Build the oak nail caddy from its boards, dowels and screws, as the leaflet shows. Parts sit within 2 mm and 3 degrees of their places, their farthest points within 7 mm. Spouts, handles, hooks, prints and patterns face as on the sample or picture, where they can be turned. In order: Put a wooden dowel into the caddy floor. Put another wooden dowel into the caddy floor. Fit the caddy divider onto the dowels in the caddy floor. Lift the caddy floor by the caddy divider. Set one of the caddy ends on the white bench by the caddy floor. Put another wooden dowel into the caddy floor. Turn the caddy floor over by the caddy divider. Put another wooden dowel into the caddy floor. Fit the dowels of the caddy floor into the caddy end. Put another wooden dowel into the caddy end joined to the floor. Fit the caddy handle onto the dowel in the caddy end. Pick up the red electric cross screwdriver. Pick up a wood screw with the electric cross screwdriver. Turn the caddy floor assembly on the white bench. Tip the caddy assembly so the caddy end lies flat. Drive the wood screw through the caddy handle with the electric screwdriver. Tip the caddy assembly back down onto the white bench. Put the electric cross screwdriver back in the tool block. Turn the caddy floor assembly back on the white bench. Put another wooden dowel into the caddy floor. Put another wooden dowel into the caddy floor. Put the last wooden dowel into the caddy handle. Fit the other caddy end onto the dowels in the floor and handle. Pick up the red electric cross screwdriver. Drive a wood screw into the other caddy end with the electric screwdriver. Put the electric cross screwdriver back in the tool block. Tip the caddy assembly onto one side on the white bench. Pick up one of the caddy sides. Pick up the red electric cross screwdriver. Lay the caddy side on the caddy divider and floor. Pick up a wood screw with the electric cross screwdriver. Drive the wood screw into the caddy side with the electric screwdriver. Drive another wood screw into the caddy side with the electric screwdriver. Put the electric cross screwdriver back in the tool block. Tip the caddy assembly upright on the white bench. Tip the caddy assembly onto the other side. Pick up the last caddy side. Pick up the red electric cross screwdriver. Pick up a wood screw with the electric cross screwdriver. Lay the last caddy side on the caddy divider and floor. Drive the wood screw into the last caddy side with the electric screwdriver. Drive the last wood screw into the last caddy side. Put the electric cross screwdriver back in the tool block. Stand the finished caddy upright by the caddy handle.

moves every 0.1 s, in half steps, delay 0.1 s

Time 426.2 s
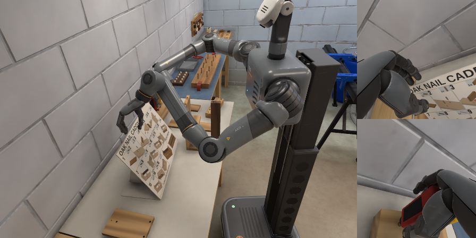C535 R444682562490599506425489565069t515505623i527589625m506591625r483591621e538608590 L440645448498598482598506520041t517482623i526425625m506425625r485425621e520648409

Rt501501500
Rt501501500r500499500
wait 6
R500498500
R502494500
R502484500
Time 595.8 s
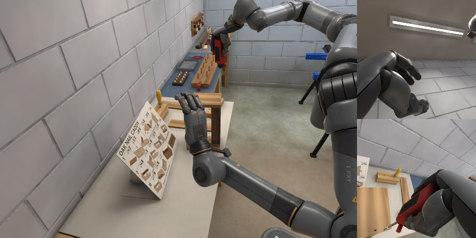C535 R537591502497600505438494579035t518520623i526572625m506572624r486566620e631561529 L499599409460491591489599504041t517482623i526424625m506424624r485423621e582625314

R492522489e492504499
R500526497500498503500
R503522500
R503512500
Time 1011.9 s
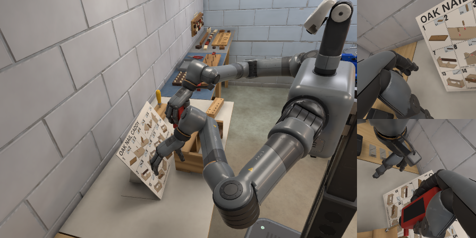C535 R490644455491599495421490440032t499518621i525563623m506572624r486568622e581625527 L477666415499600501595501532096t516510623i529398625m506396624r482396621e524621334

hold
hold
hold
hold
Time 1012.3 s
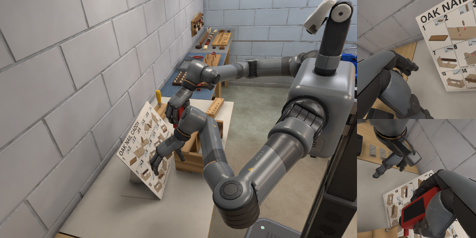C535 R490644455491599495421490440032t499518621i525563623m506572624r486568622e581625527 L477666415499600501595501532096t516510623i529398625m506396624r482396621e524621334

hold
hold
hold
hold
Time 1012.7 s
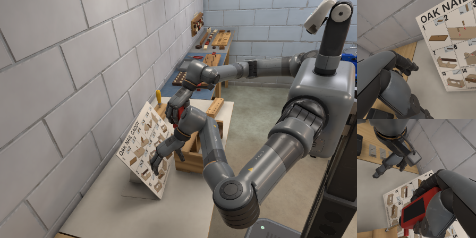C535 R490644455491599495421490440032t499518621i525563623m506572624r486568622e581625527 L477666415499600501595501532096t516510623i529398625m506396624r482396621e524621334

hold
hold
hold
hold
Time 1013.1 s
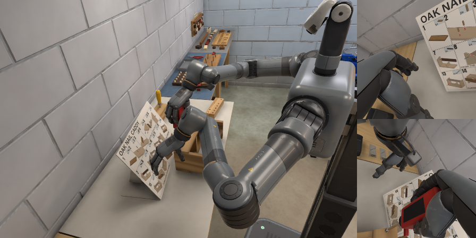C535 R490644455491599495421490440032t499518621i525563623m506572624r486568622e581625527 L477666415499600501595501532096t516510623i529398625m506396624r482396621e524621334

hold
Rt520552478
hold
hold
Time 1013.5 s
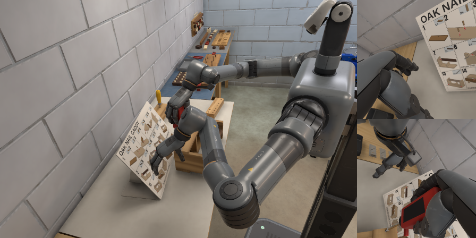C535 R490644455491599495421490440033t500518621i525563623m506572624r486568622e581625527 L477666415499600501595501532096t516510623i529398625m506396624r482396621e524621334

hold
hold
hold
hold
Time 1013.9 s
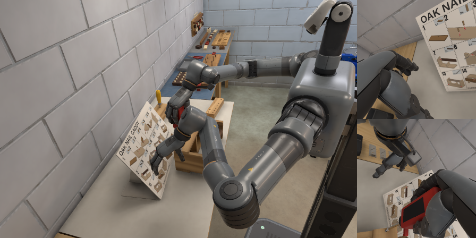C535 R490644455491599495421490440033t500518621i525563623m506572624r486568622e581624527 L477666415499600501595501532096t516510623i529398625m506396624r482396621e524621334

hold
hold
hold
hold
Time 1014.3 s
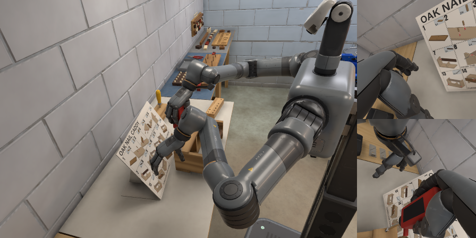C535 R490644455491599495421490440033t500518621i525563623m506572624r486568622e581624527 L477666415499600501595501532096t516510623i529398625m506396624r482396621e524621334

hold
hold
hold
hold
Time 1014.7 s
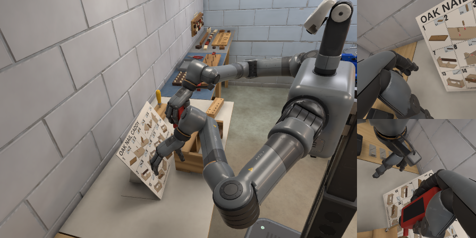C535 R490644455491599495421490440033t500518621i525563623m506572624r486568622e581624527 L477666415499600501595501532096t516510623i529398625m506396624r482396621e524621334

hold
hold
hold
hold
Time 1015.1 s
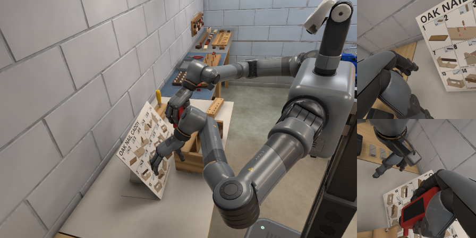C535 R490644455491599495421490440033t500518621i525563623m506572624r486568622e581624527 L477666415499600501595501532096t516510623i529398625m506396624r482396621e524621334

hold
hold
hold
hold
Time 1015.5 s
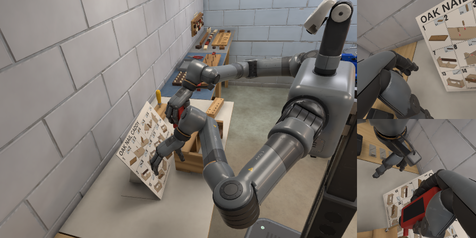C535 R490644455491599495421490440033t500518621i525563623m506572624r486568622e581624527 L477666415499600501595501532096t516510623i529398625m506396624r482396621e524621334

R497506502
hold
hold
R498508504
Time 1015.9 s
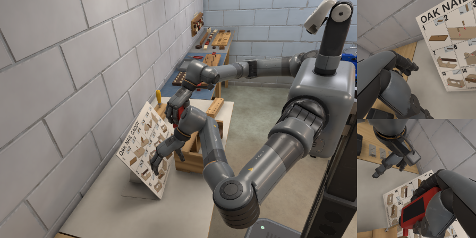C535 R490644456491599495421490440033t500518621i525563623m506572624r486568622e581624527 L477666415499600501595501532096t516510623i529398625m506396624r482396621e524621334

hold
hold
R497508502
hold
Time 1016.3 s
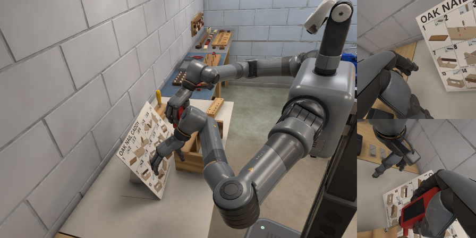C535 R490644456491599495421490440033t500518621i525563623m506572624r486568622e581624527 L477666415499600501595501532096t516510623i529398625m506396624r482396621e524621334

hold
hold
hold
hold
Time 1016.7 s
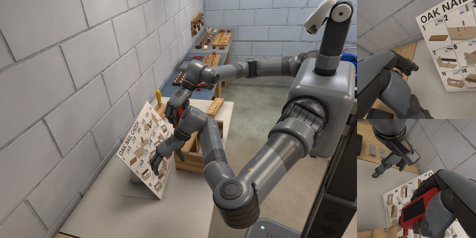C535 R490644456491599495421490440033t500518621i525563623m506572624r486568622e581624527 L477666415499600501595501532096t516510623i529398625m506396624r482396621e524621334

hold
hold
hold
R498508504
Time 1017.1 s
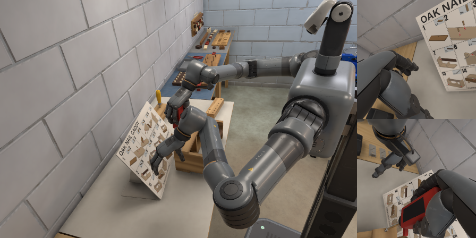C535 R490644456491599495421490440033t500518621i525563623m506572624r486568622e580624527 L477666415499600501595501532096t516510623i529398625m506396624r482396621e524621334

hold
hold
hold
hold
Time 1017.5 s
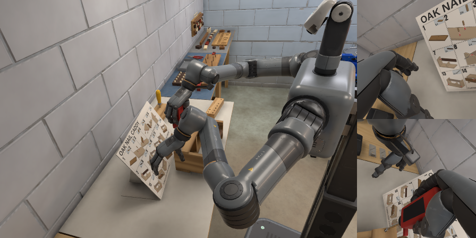C535 R490644456491599495421490440033t500518621i525563623m506572624r486568622e581624527 L477666415499600501595501532096t516510623i529398625m506396624r482396621e524621334

hold
hold
hold
hold
